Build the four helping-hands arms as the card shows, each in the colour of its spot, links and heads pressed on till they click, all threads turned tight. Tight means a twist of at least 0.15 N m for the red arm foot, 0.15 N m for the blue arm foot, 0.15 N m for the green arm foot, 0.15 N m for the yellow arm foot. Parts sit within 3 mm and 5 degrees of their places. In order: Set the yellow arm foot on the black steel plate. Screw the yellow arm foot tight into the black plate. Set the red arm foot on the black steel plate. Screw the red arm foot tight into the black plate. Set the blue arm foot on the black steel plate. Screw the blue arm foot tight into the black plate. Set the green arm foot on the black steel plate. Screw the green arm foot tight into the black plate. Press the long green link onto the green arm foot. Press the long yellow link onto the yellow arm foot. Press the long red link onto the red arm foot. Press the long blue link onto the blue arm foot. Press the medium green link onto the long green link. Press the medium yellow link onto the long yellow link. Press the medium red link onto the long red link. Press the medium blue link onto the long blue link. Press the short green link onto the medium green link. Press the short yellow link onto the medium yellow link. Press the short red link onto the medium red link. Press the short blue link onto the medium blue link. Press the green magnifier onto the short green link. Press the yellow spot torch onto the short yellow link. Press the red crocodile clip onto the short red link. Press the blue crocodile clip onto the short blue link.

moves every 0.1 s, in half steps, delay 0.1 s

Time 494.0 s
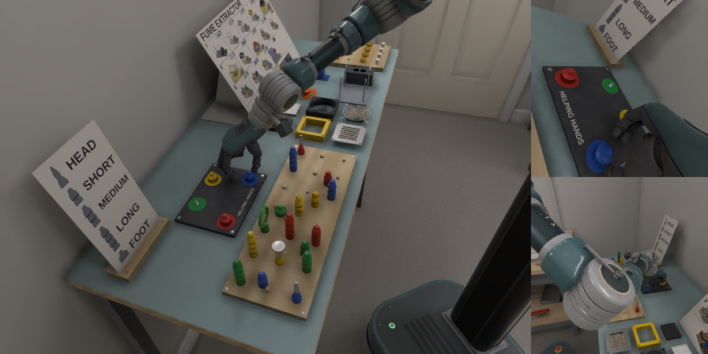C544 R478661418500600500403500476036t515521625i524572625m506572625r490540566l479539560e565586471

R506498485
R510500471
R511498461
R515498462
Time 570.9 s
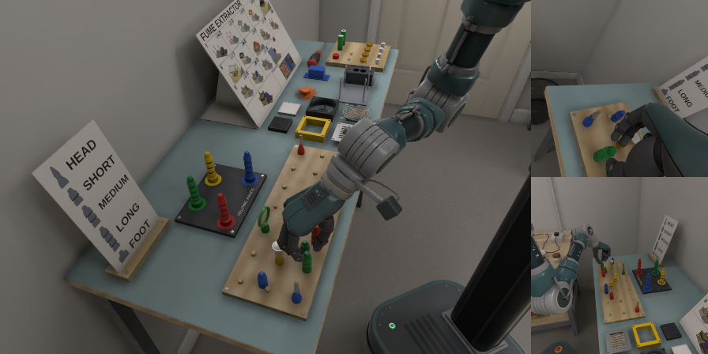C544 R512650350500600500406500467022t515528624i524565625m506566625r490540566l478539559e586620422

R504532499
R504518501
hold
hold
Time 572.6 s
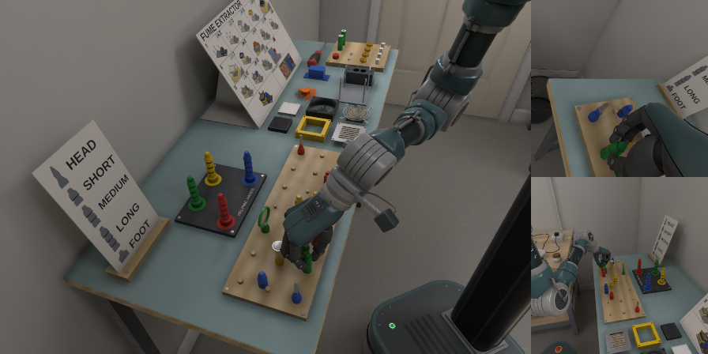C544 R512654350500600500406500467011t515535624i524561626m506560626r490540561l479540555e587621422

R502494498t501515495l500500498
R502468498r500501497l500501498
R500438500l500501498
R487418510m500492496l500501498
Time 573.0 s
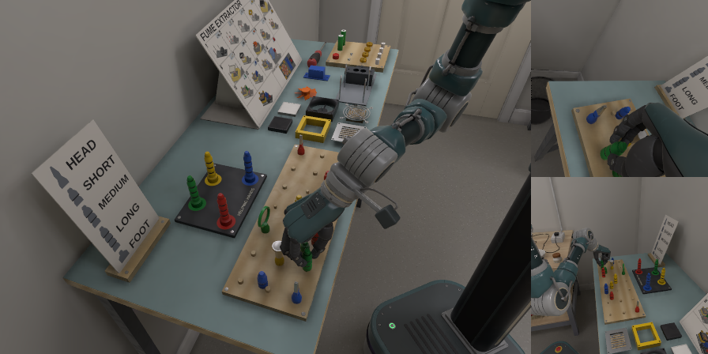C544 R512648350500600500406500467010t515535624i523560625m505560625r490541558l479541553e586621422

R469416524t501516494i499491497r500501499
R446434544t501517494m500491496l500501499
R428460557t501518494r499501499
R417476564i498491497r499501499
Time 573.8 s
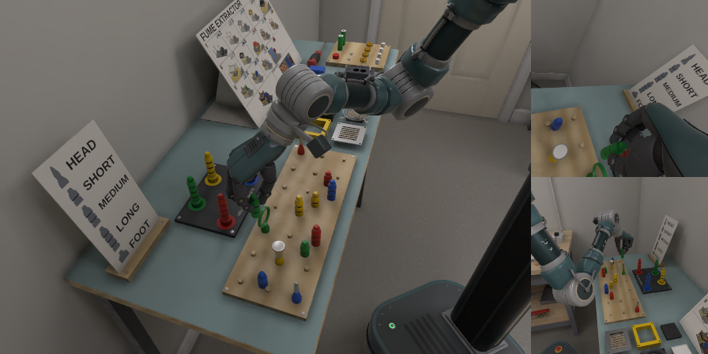C544 R484632371500600500406500467010t515535624i524560625m506559625r490542556l478542551e566614429

R417480566
R417480564
R417482566
R419482564
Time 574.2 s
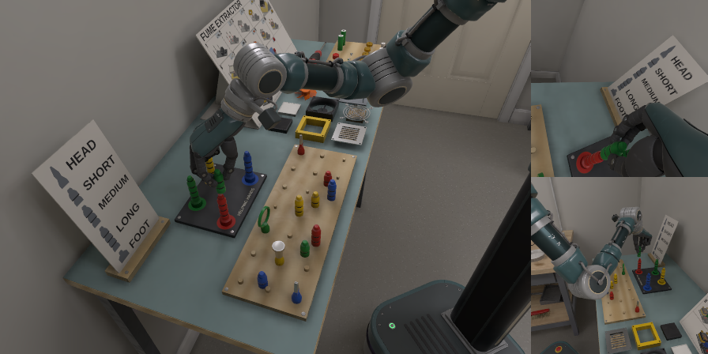C544 R466628384500600500406500466010t515535624i524560625m506559625r490542556l478542551e555608433

R421488563
R437508552
R455528537
R480526518
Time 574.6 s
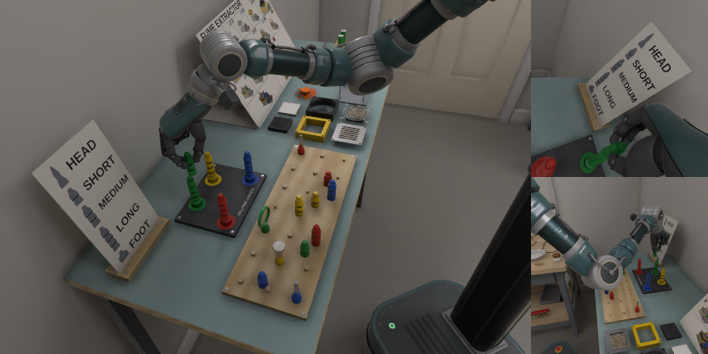C544 R452630395500600500406500466010t515535624i524560625m506559625r490542556l478542551e548603435

hold
hold
R504498499
hold
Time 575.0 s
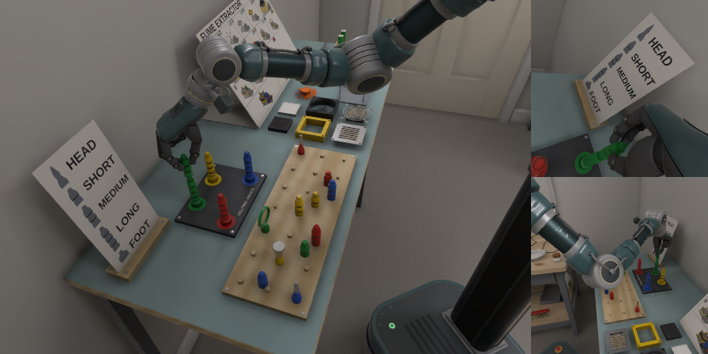C544 R451631396500600500406500467010t515535624i524560625m506559625r490542556l478542551e548603435

hold
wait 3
R504504501t502526489i497486495m500487494r500501500
R504510501t503530487i497484494m500485493
R504516501t503531486i497483494
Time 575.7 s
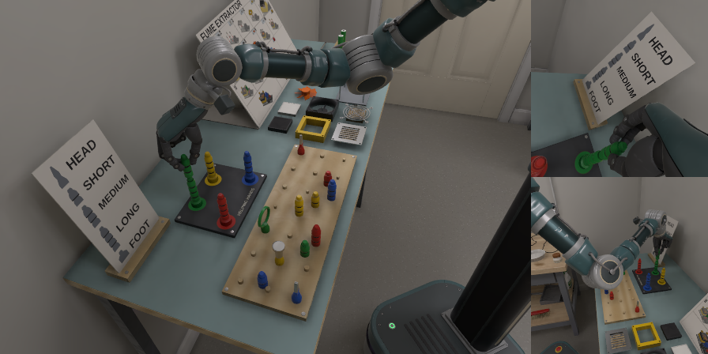C544 R452632396500600500406500467010t514535624i524560625m506560625r490543556l478542551e549603435

R504518499i497484493m499484492
R504520499t504531486
R504524499
R504528501
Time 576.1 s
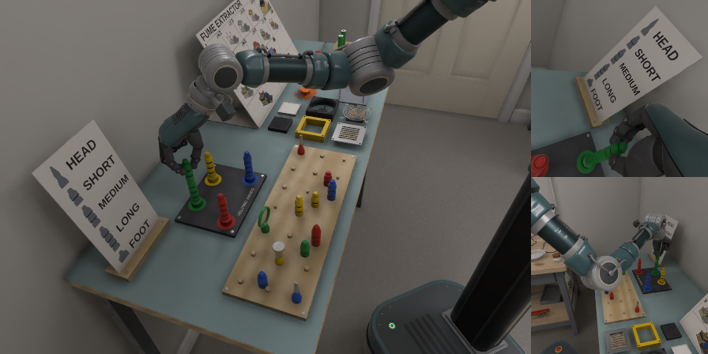C544 R451635396499600499406499467009t513535624i523559625m507560625r490543556l478542551e549604435

R506538501
R506540501
R506534501
R504514501
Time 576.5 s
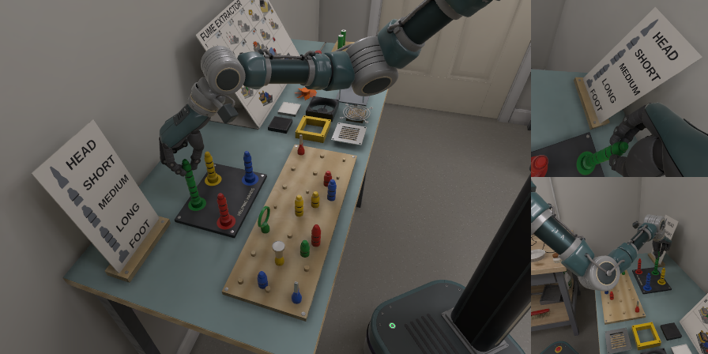C544 R451635396498600499406497467009t512535624i523559624m507560625r490543556l478542551e550604434

R504494501
R504490501
hold
hold
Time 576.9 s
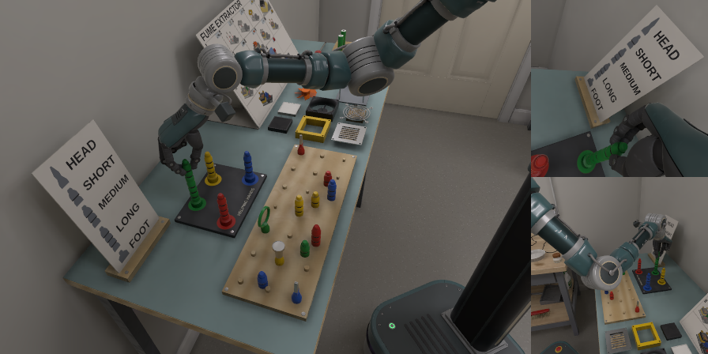C544 R451635396500600500406500466009t512535624i523559625m507560625r490543556l478542551e549604435

R504494501t505524490i498489496m499488494
R504498501t501508498i499496499m500495499
Rt500499500i500501500m500501500
R504494501t500498500
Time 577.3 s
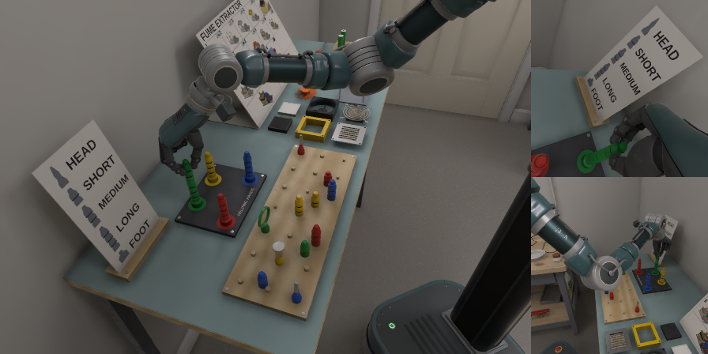C544 R452635396500600500406500467012t513534624i524561625m506561626r490543556l478542551e550604435

R502466498i500501499m500501499
R506434497t500498499i499501499m500501499
R531422492500504500500t500494500i499503500m500504500r500499501l500499501
R560440487500508500500t501495500m500503500r500500503l500500503
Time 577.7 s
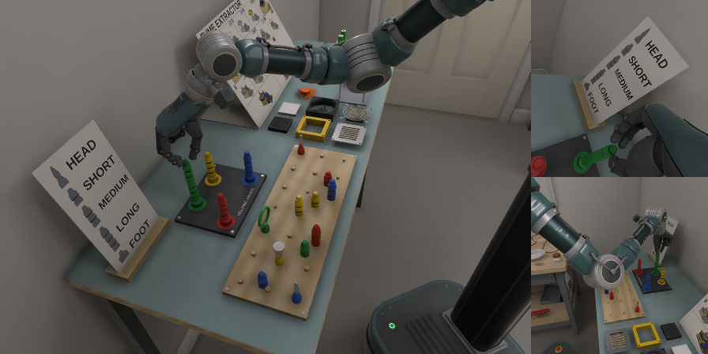C544 R453625396500600500405500467017t512531624i523563625m507564625r490543556l478542551e548602436

R587482483500512500500t502497501i501502501r500498506l500499503
R601518481500516500500r500499503l501498506
R610542478500516498500r500497504l501499503
R612544478500516498500t501500500r500498503l500500503
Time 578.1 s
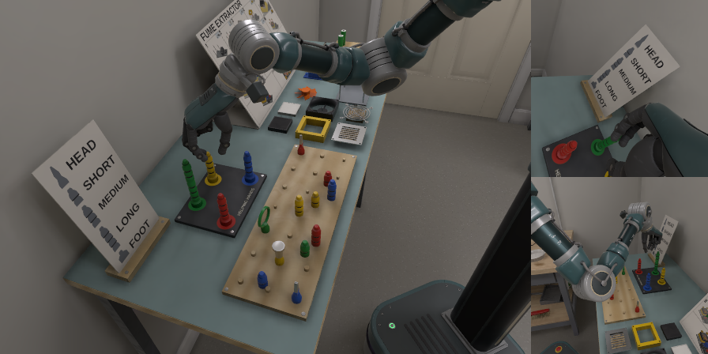C544 R472626393500600500403499477022t514528625i524565626m506565625r490541562l478540557e561609439

R610544478500514498500r500499503l500500502
R610544478500514500500r500500502
R610544478500516500500
R608542477500516500500r500501501l501500501
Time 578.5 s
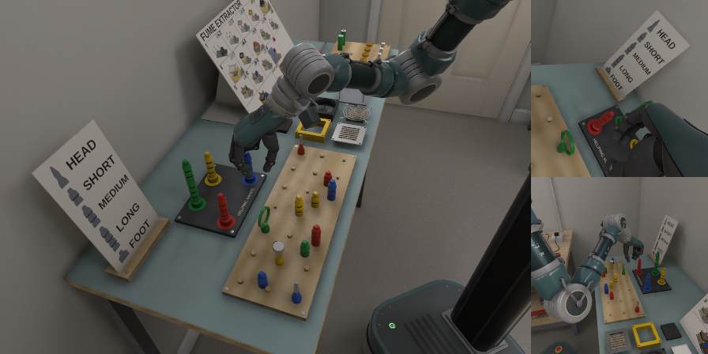C544 R494634389500600500401500488022t515528625i524565626m506565625r490539565l478540559e581615439

R597538480502514498500r500501501
R581532484502510498500l501499501
R550520490500506500500
hold
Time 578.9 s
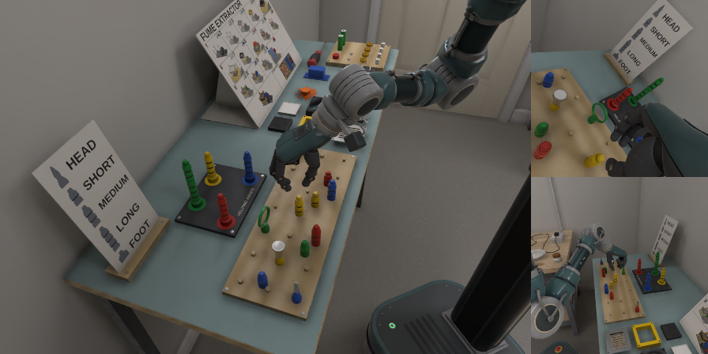C544 R511641386500600500400500496022t515528625i524565626m506565625r490540566l479539560e597617437

hold
hold
hold
R500518498
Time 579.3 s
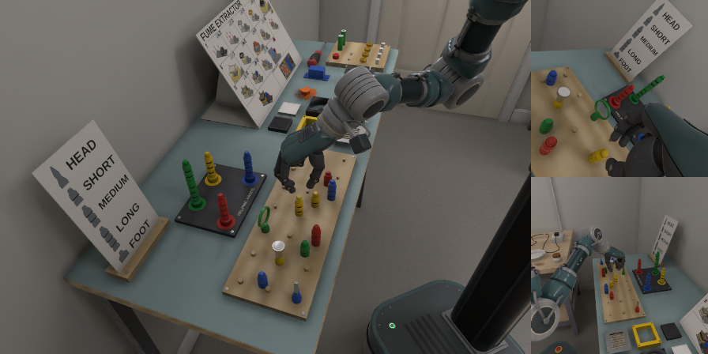C544 R510641386500600500400500496022t515528625i524565626m506565625r490540566l479539560e597617437

R500538498
R500552498
R500550498
R502544498
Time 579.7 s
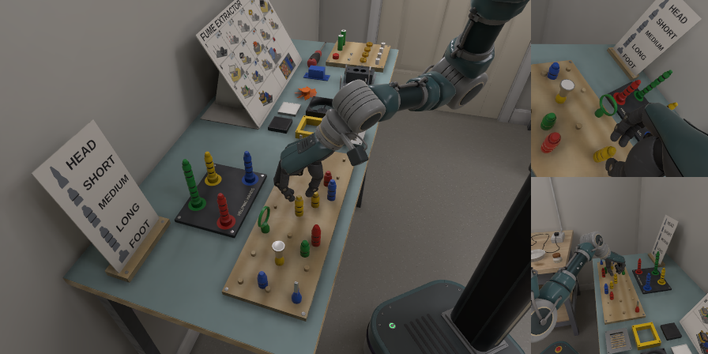C544 R510650386500600500400500496022t515528625i524565626m506565625r490540566l479539560e600617437

R502532498500500500500
R502518498
hold
hold
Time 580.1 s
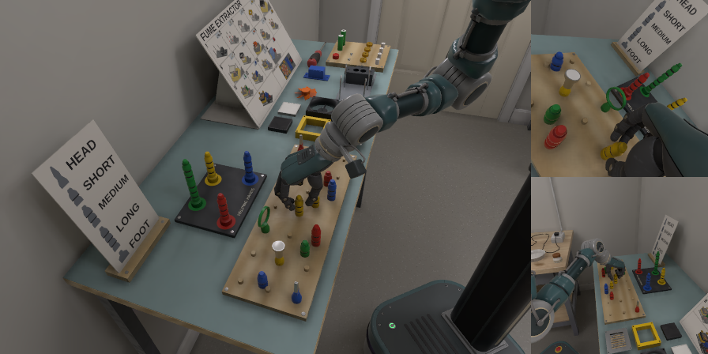C544 R510654386500600500400500496022t515528625i524565626m506565625r490540566l479539560e601617437

Rt500503500i500496500m500497500
Rt500506500i500494500m500495500
Ri500494500m500495500
Rt500505500i500494500m500495500
Rt500503499i499498499m500499499
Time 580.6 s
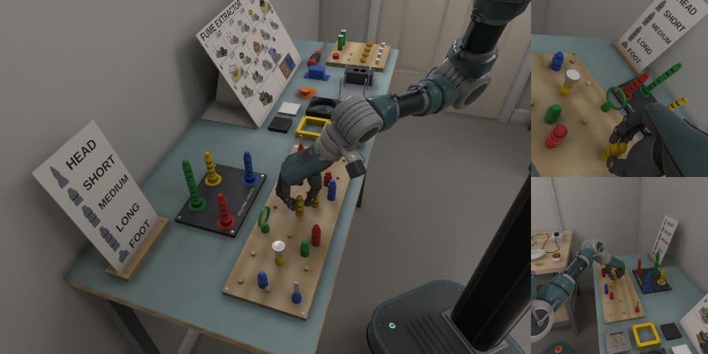C544 R510654386500600500400500496014t515532625i524560626m507561626r490540566l479539560e601617437

Rt501511497i499495498m499496498r500500498l500501498
Rt502518494i498492497m499493497r500500497l500500497
Rt502519493i498491497m499492496
Rt502516495m500492497r500500497l501500497
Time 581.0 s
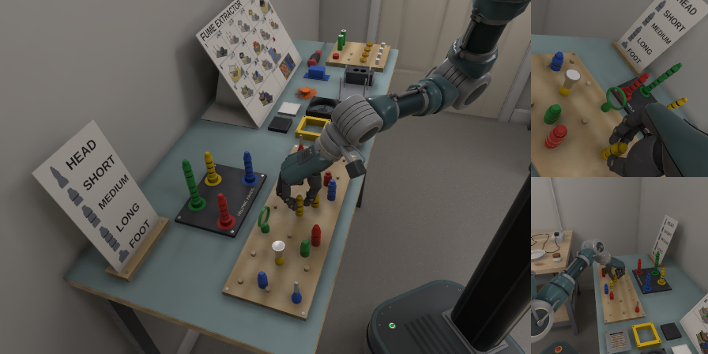C544 R510654386500600500400500496011t515534624i524559626m506561625r490540564l479539558e601617437

Rt501512496i499492497m500493497r500500497
Rl501501498
Rr500500497l500500498
Ri498493498l500500498
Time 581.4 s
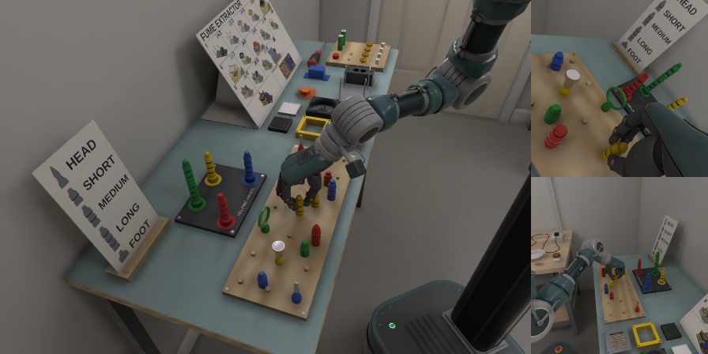C544 R510654386500600500400500496010t515534624i525558625m506560625r490540561l479540555e601617437

R502496500
R496472503t502513496r500501498l500501498
R485448510
R457440523
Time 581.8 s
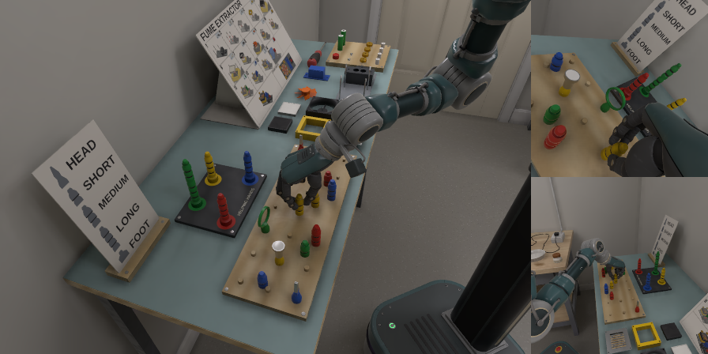C544 R509651386500600500400500496011t515534624i524559626m506560625r490540558l479540552e599617437

R435448538r500501499l500501499
R417458548e424486525
R415464550e424484525
R415468550r499501499e427482521
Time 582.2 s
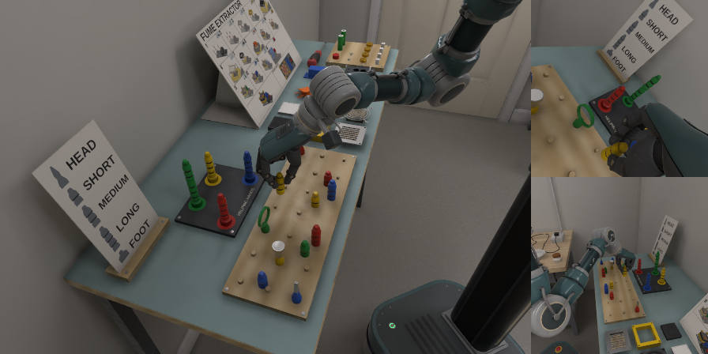C544 R496641394500600500400500496011t515534624i524559626m506560625r490541557l478541551e585615441

R417468550
R417466552
R415466552
R415466550
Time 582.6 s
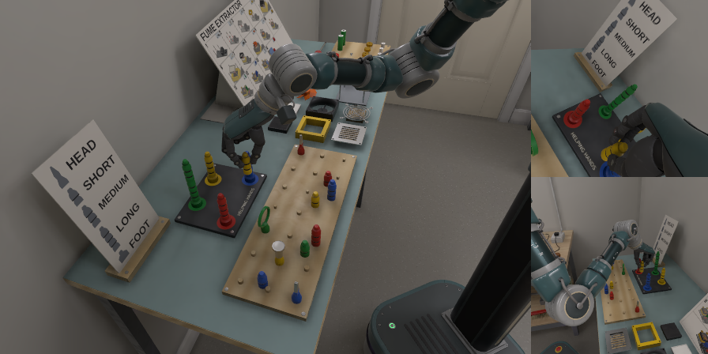C544 R478635405500600500400500496011t515534624i524559626m506560625r490542556l478541551e570610444

R417470548
R430482544t501514495i498492497r500501500
R445496535
R469502520t502516495i498491497m500492497
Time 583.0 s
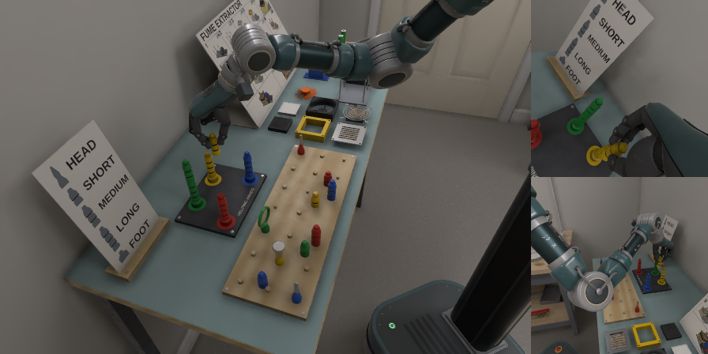C544 R462631414501600500400501495010t514534624i524558626m506560625r490543556l478541551e559605445

Rt502513496i499493498m500494498
hold
hold
Rm500493497
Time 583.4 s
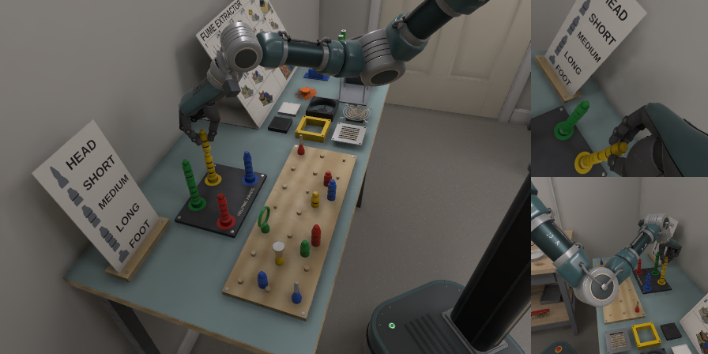C544 R459631416500600500400500495011t514534624i524558626m506561625r490543556l478541551e558605445

hold
R502502498t503519493i498490496m500490496
R500508498t503522492i497488495m499489495
R502514496t503523491
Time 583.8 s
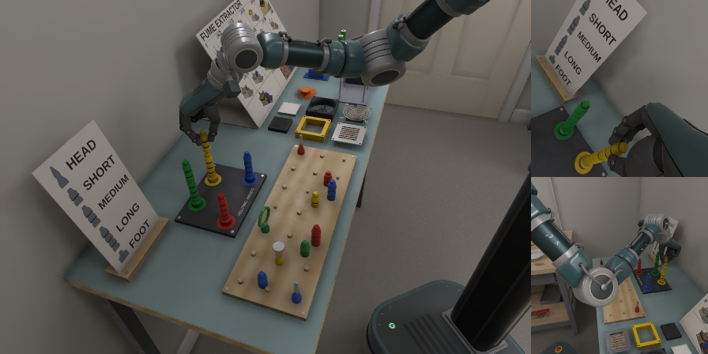C544 R459632416500600500400500496010t515534624i524558625m506560625r490543556l478541551e558605444

R504516497m499489495
R504518499
R504520501
R504524499
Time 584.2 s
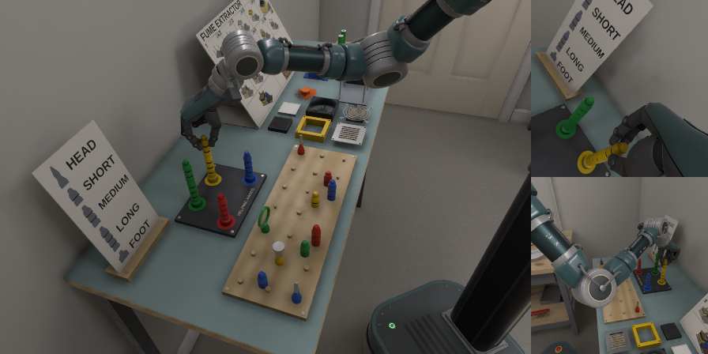C544 R459635415499600500400499496009t514534624i523558625m506560625r490543556l478541551e559606444

R504534499t504526490i498487495m500488495
R504538499t504528488i497485494m500486494
Rt505532486i497485494m500485493
R504524501
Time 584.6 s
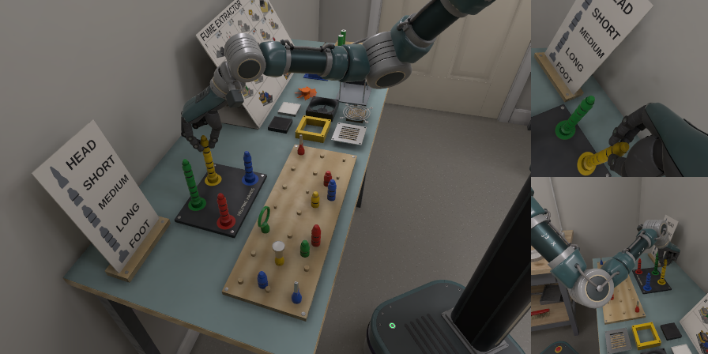C544 R459636415498600500400498496009t514535624i524557625m506560625r490543556l478541551e560606443

R504500499
R504490499
R502490498
hold
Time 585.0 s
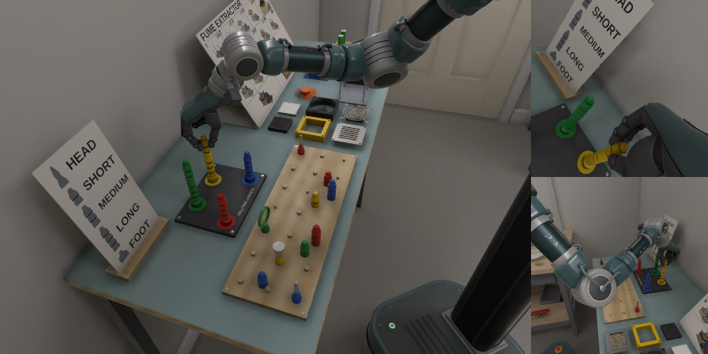C544 R459635416500600500400500496009t515535624i524557625m507560625r490543556l478541551e559606444

Rt503524490i497488495m499488494r500501499l500501499
Rt503525489i497487495m499487494
R504494499t501513496i499493498m499493498r500500499
R504498499t500501500i500499500m501500500r500499501l500499501
R502500498t500499500i500501500m500501500
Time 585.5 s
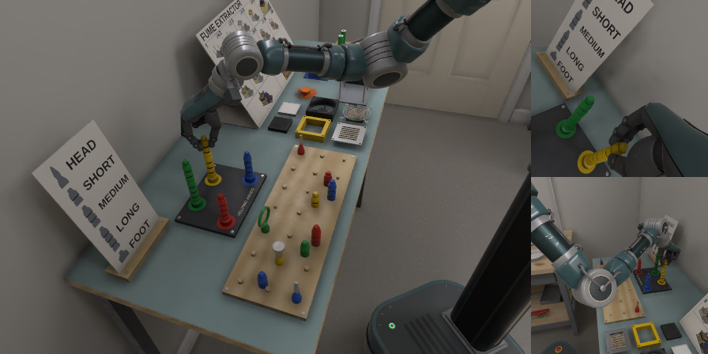C544 R459635416500600500400500496010t515534624i524558626m506561626r490543555l478542550e560606444

Rt500499500i499501500m500502500
R502484498t500499499i500502499m500502499
R504454499t500498499i500502499m500503499
R511430491500504500500t500495500i500506500m500505500r500499502l501500501
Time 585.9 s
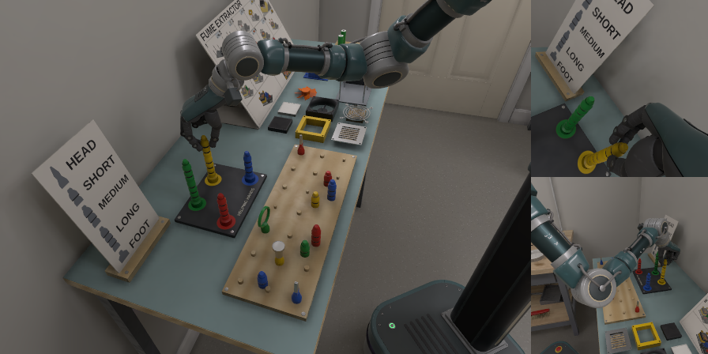C544 R459633415500600500400500496015t515532624i524560625m507563625r490542557l478541551e558605444

R529424476500506500500t500496500m500503500r500497504l500500503
R550448456500510500500i499503500m500500501r500498506l501499503
R568486440500512500500m500499500l501498506
R579520431500514498500m500499500r500499503
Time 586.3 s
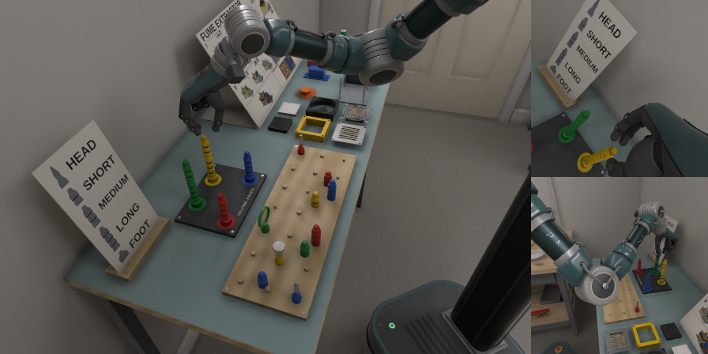C544 R465621410500600500400500501023t515528624i524565625m506566626r490540561l478540554e560606443

R582530430500514498500r500500502l500499504
R582532430500516500500r500500502l500500502
R582532430500516500500
R582532430500516500500r500500502
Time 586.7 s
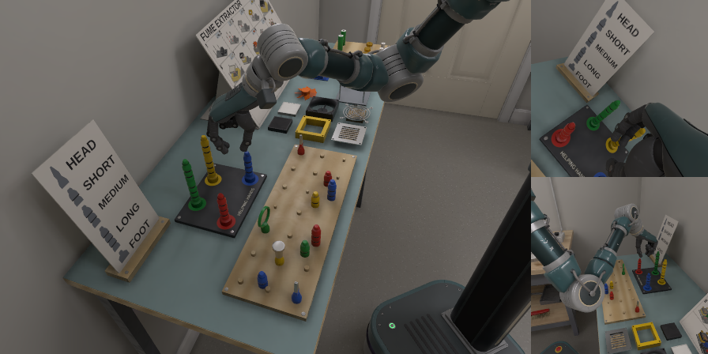C544 R481627396500600500401500512022t515528624i523565625m506566625r490540565l478539559e570614435

R582532430500514500500
R582532430500514500500
R581532432500516498500e550520458
R581532432500516498500e548516458
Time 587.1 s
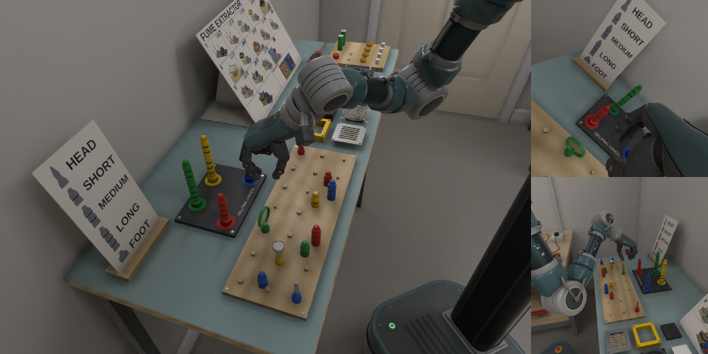C544 R498633382500600500402500522022t515528624i523565625m506566625r490540566l478539560e581619426

R582532430500514500500e545514459
R577530433500514500500e529508476
R568526442500512500500e518504482
R547518462500510500500e514504484
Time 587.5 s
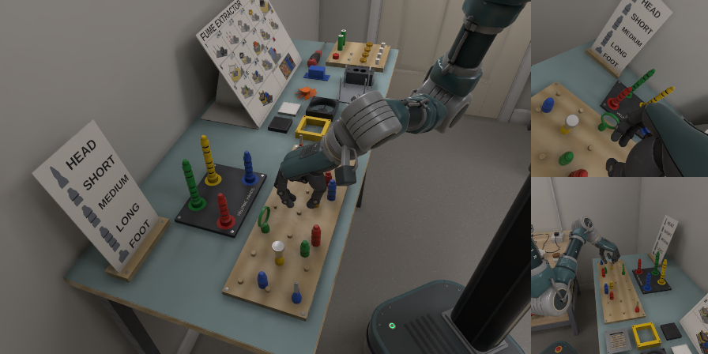C544 R513639368500600500405500533022t515528624i523565625m506566625r490540566l478539560e588621421

R525510479
hold
hold
R502498500
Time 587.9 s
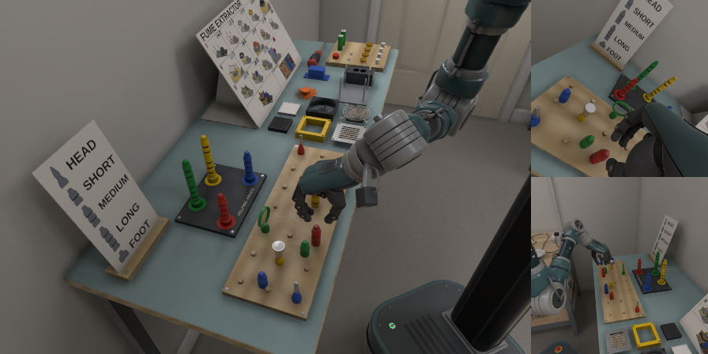C544 R518641365500600500407500536022t515528624i523565625m506566625r490540566l478539560e589621419

R502508500
R502528502
R502544502e504496519
R502550502e499494524
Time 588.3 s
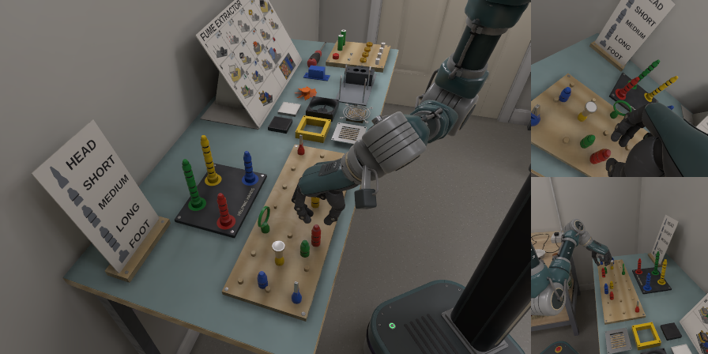C544 R518645365500600500407500535022t515528624i523565625m506566625r490540566l478539560e590621421

R502546500
R504538501
R504524499
hold
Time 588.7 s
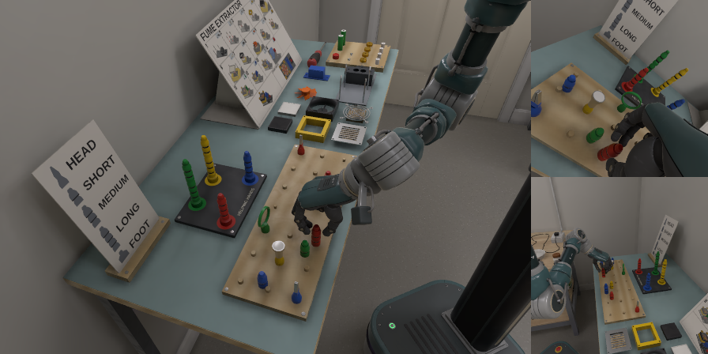C544 R518654365500600500407500536022t515528624i523565625m506566625r490540566l478539560e591621423

hold
hold
Rt500504500i500496500m500495500
hold
Ri500496500m500495500
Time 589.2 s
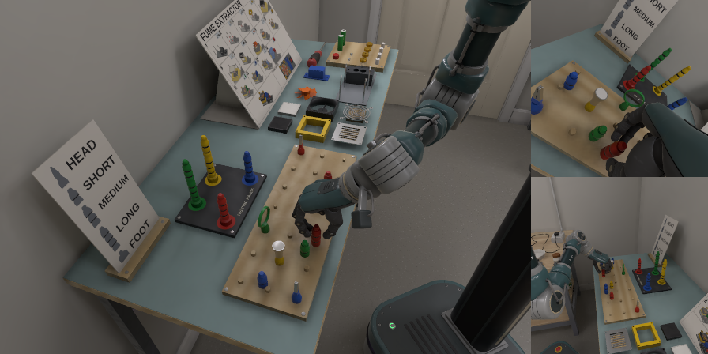C544 R518654365500600500407500536018t515530624i523563625m506563625r490540566l478539560e591621423

Rt500503500i500496500m500495500
Rt500499500i500495500m500495500
Rt501500500i500499500m500499500
Rt501508498i500498499m500497498r500501499l500500499
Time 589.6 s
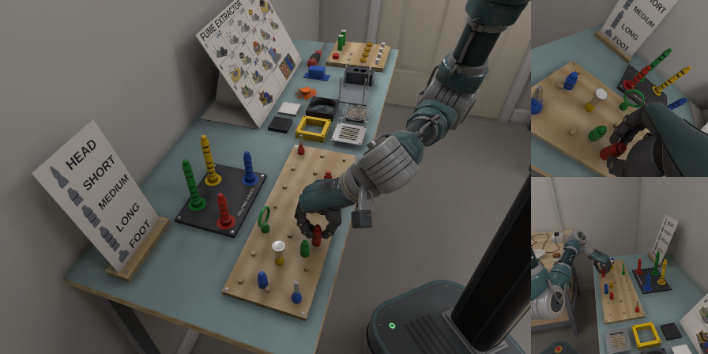C544 R518654365500600500407500536014t515530624i524559626m507559626r490540566l478539560e591621423

Rt502516496i499496498m499495497r500500497l501500497
Rt501519494i499493497m499492496
Ri498492497r500500497l501501497
Ri498490497m500491496r500500497l501500498
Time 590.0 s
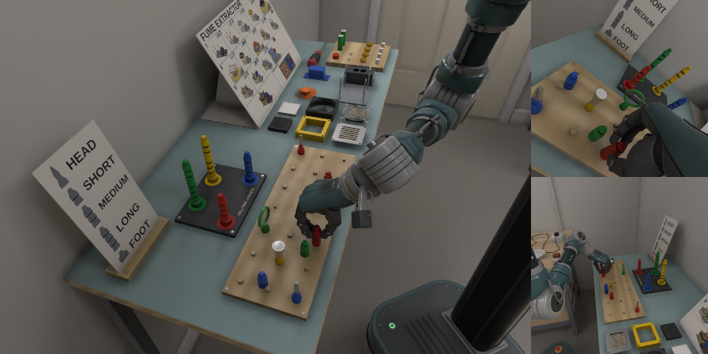C544 R518654365500600500407500536010t515534624i524560625m506558625r490540563l479539556e591621423

Rr500500497l500500498
Rr500500497l500500498
Rr500500497l500500498
hold
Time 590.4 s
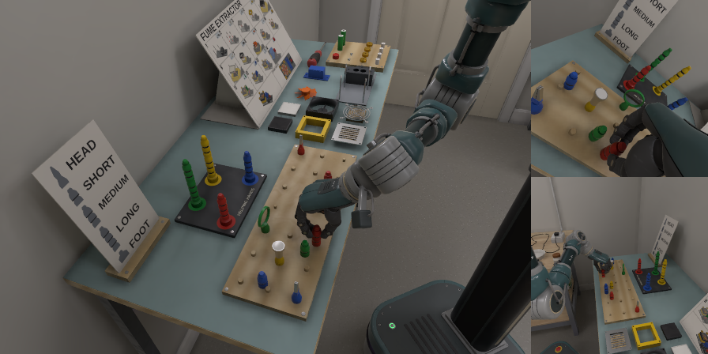C544 R518654365500600500407500536010t515534624i523560625m506558625r490540560l479540554e591621423

R502482498r500501498l500501498
R502448498
R488420502
R466412510r499501499l500501499e447498487
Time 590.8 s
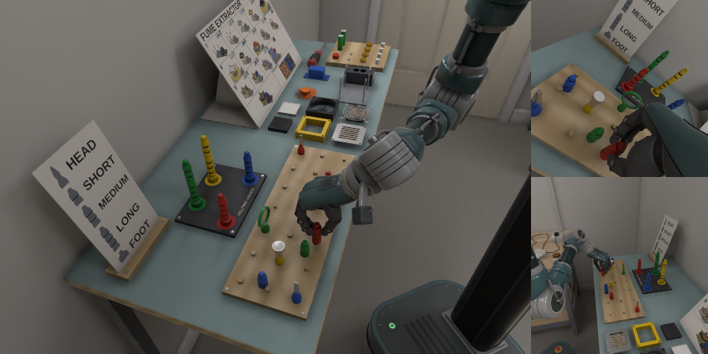C544 R518648365500600500407500535010t515534624i523560625m506558625r490541558l479541552e589621421

R437428522
R411454531
R396474537r500502499
R394482539
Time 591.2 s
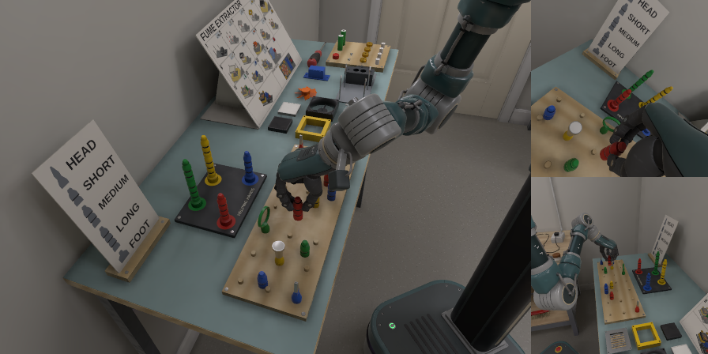C544 R503635370500600500406500535010t515534624i523560625m506558625r490541557l478541551e575619420

R394484539
R394484537
R399484536
R411486531e439472504
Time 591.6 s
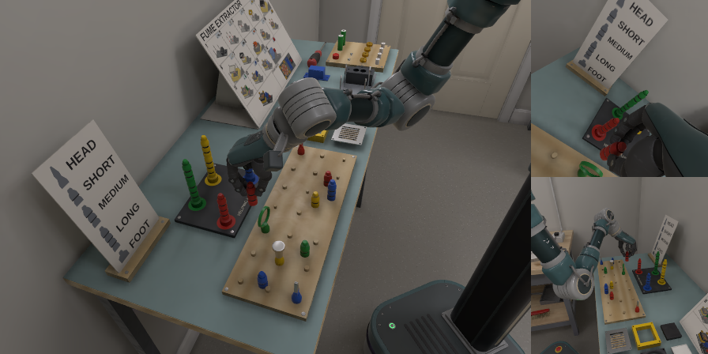C544 R481632378501600500406501535010t515534624i523560625m506558625r490543556l478541551e562615420

R438490524
R472494513
R496496501
hold
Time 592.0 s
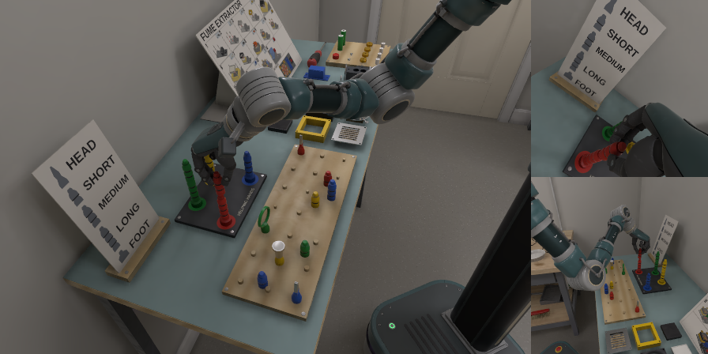C544 R470631382500600500406501535010t515534624i523560625m506558625r490543556l478541551e556612421

hold
hold
R502506500t500520493i498488496m499490496
R500512500t502528488i498484494m499486493
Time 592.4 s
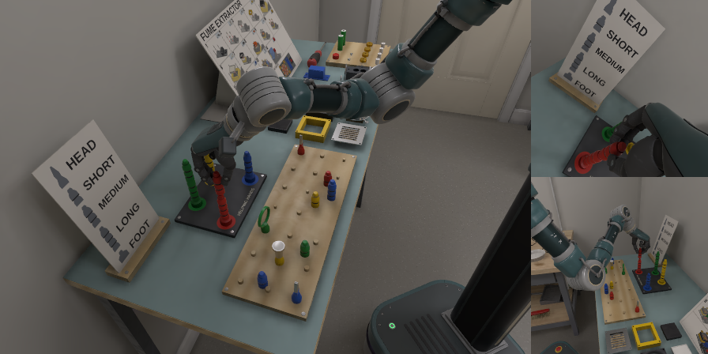C544 R470631382500600500406500535010t515534624i523560625m506558625r490543556l478541551e556612421

R502516500t502529487i498484493m499485493
R502518498t503530486i497484493m499484492
R504520499t503530487
R504522499
